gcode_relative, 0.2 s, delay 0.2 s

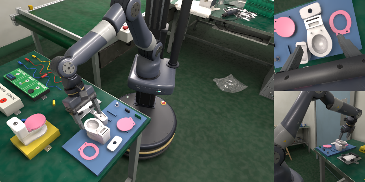R 583 -164 909, 17 37 -91, 91 -41 0, 81. Base. Camera 1012 57 1513, -71 -8 -69, -17 98 6

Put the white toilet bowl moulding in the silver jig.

G91 G1 X-1.1 Y3.9 Z-16.1
